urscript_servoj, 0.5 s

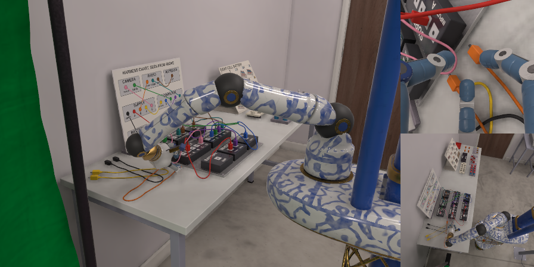R joints -40 66 -14 65 -36 81 -47, 577 113 849, 7 -82 -57, -4 57 -82, 31, tips 0 -23 146, 21 12 147, -21 12 146. Torso joints 509. Base. Camera -92 1018 1375, 49 -80 -34, -85 -52 0
servoj([-0.6919, 1.1600, -0.2364, 1.1282, -0.6257, 1.4109, -0.8229])
rq_move(199)
set_thumb([0.000, -0.023, 0.146])
set_index([0.021, 0.012, 0.147])
set_middle([-0.021, 0.012, 0.146])
set_torso([0.509])
set_base([0.000, 0.000, 0.0000])

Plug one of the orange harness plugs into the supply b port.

servoj([-0.6630, 1.1760, -0.2486, 1.1989, -0.6480, 1.3135, -0.7949])
rq_move(200)
set_thumb([0.000, -0.022, 0.146])
set_index([0.021, 0.011, 0.147])
